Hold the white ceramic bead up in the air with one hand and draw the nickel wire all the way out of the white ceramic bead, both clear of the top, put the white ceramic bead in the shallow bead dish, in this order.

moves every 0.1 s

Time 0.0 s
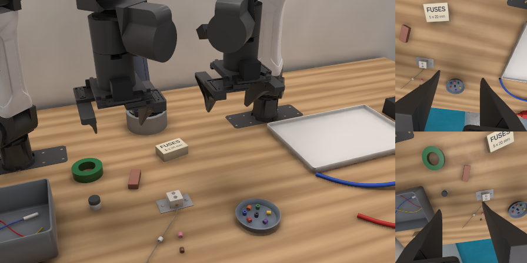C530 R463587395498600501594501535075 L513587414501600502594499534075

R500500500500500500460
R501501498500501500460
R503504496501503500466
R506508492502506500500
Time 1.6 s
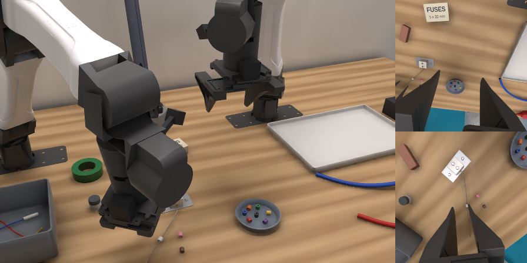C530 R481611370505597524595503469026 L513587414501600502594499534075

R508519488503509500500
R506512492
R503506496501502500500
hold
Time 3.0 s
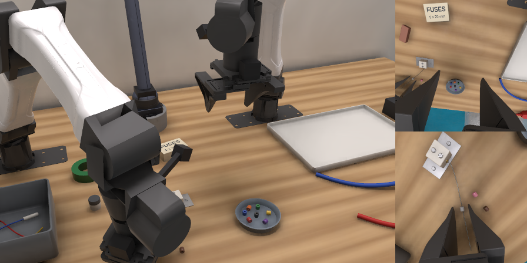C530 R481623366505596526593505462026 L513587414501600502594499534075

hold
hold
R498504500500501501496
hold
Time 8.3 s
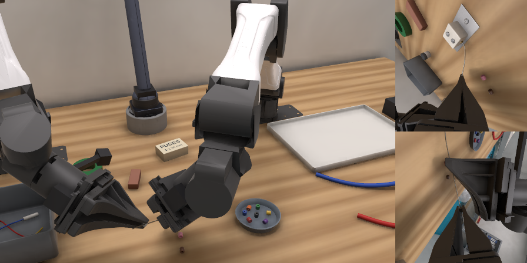C530 R479607356582549470556421525007 L484617373436576511560558445000

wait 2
R499496498
R498494495
R496491492
R495489488
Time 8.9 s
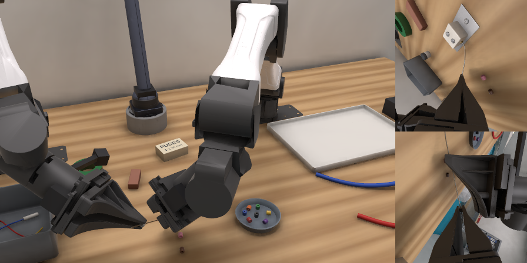C530 R478606354582549470556421525007 L484617373436576511560558445000

R494488484
R495488483
R495489483
R495489485
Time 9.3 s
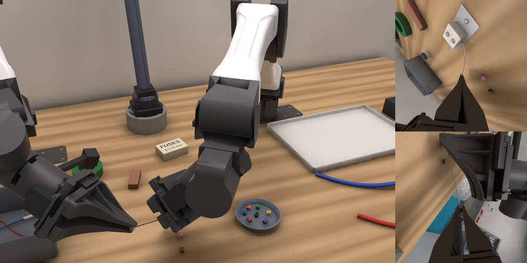C530 R475602348582549470556421526007 L484617373436576511560558445000

R496491488
R497493491
R498497495
hold
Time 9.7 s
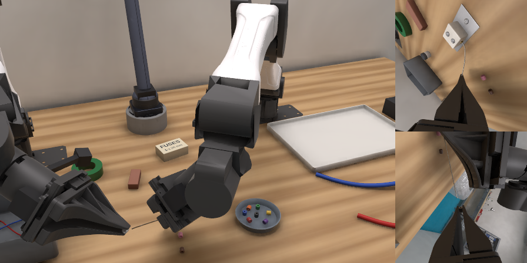C530 R474599345582548470556421526007 L484617373436576511560558445000

R500500499
hold
R499500499 L499500501500500500516
R496500501
R494500502 L500499501500500500518
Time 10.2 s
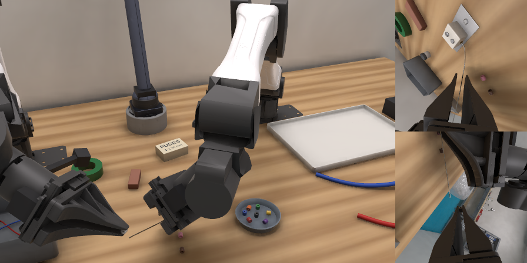C530 R474599344582548470556421526007 L484617373436576511560558445016

R492499504 L504493500
R490499505 L508485500
R490499505500500499500 L516474500
R492500505 L524466502499498499500
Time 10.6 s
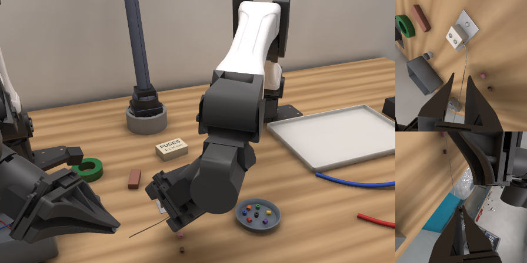C530 R470599346582548470555421526007 L487613373437576512560559446026

R498498505500499501500 L532468513500495497500
R505495506498497504500 L536476525501492494500
R513490507496496507500 L538485535503490492500
R522485511494494510500 L538489537503489492500
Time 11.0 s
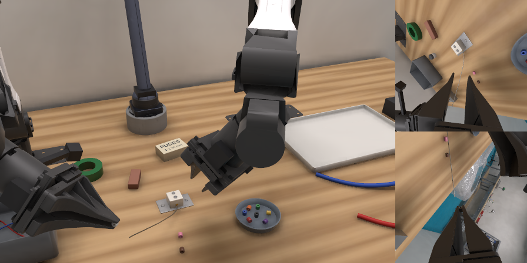C530 R472598348581552472558424529007 L500604381441580507569555453026

R529483514493492513500 L538490539504489492500
R532486516492492515500 L539490540504489491500
R534493517492491516500 L539490541503489491500
R534502518492491516500 L538490540503489491500
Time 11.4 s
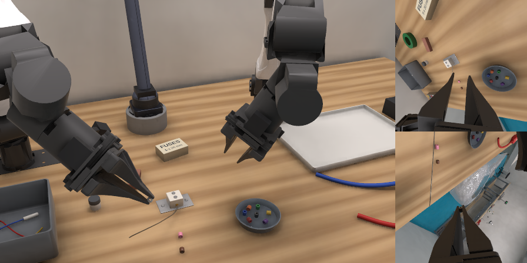C530 R484593354573564475567440543007 L516600396450587502581548466026

R533510518493491517500 L537490539504489492500
R532514519493491517500 L537491539504489492500
R534516518492491516500 L539492541504489492500
R533517517492491516500 L538492542504489492500
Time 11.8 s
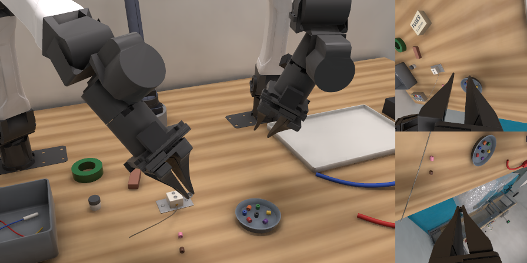C530 R497597361560576476573460556007 L531597410460592499590539481026

R532518517492491516500 L538491540503489492500
R532519517492491516500 L535491537503490492500
R532522517493491516500 L528493529503492494500
R532524516493492516500 L518496519502495497500
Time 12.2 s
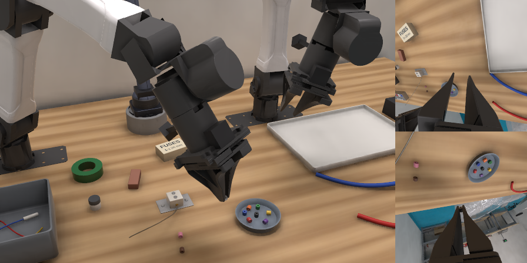C530 R509604367546584473571482568007 L544594424470595498595530495026

R531525516493492515500 L510498510
R527523515494493513500
R519518511496494510500
R512513507497496507500
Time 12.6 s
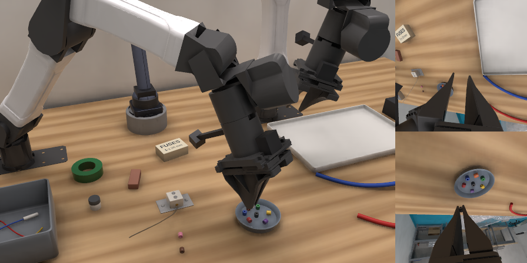C530 R520612371534589470567500575007 L547593426470596498596529497026

R506507505 L501500502500500499500
hold
R501502500500500501500
hold
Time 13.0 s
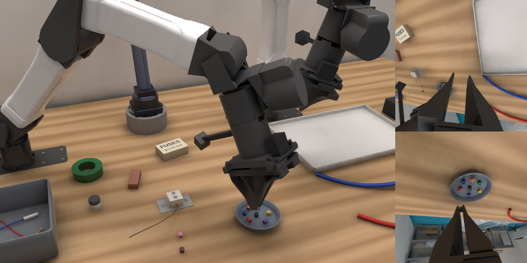C530 R522614373532590469565503576007 L547593426471596498596529497026

hold
R500506500
R501512500
R501518500
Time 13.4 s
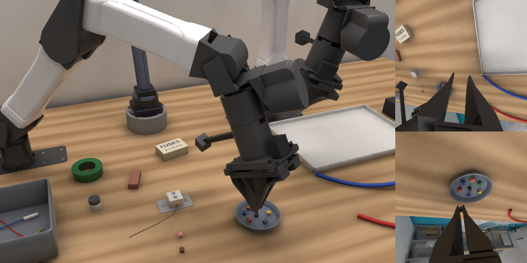C530 R522615373532590469565503576007 L547593426471596498596529497026

R500521500
R500520500
R500515500
R500511500
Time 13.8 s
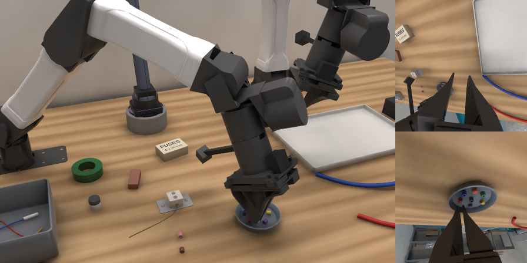C530 R522622373532590470565503576007 L547593426471596498596529497026

R499509500
hold
hold
R499505501
hold
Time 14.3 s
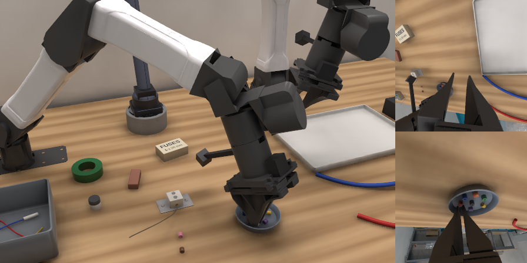C530 R522623373532590469565503576007 L547593426471596498596529497026

R499505500500500501510
R499505500500500501506
hold
hold
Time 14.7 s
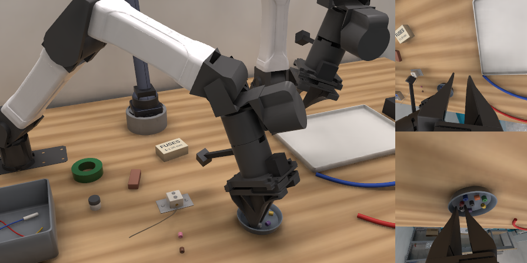C530 R523623373532590469565503576013 L547593426471596498596529497026

hold
R499500501500500500500
R499494501499500499500
R497481502498500497500
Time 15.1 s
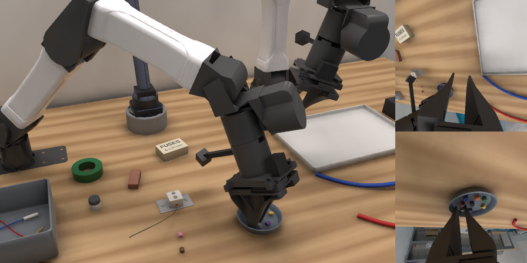C530 R522622373532589469565503576013 L547593426471596498596529497026

R493468503497500494500
R484459508496500490500
R475458512495500488500
R471462514495500489500
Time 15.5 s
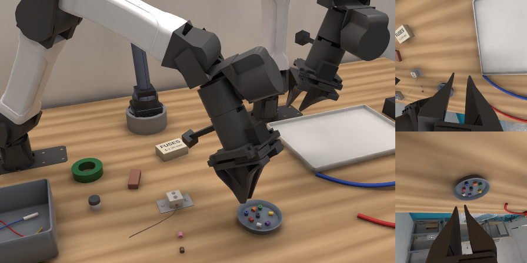C530 R516609376542584465565499576013 L547593426471596498596529497026

R472469512496500491500
R479479509497501495500
R485488506498501497500
hold
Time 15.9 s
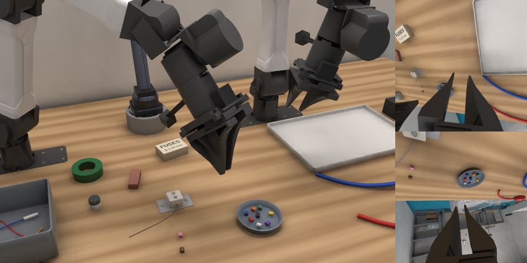C530 R508599379550578461565496576013 L547593426471596498596529497026

R496497502
hold
hold
hold
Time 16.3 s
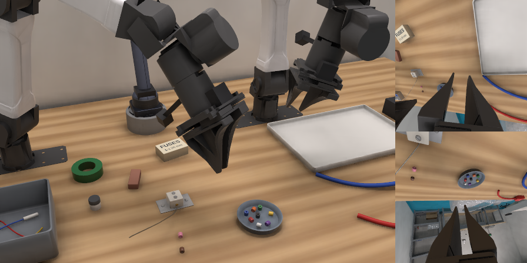C530 R507599380550578461565496576013 L547593426471596498596529497026

hold
hold
hold
hold
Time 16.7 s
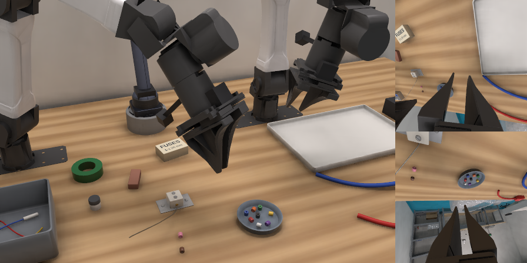C530 R507599379550578461565496576013 L547593426471596498596529497026

done
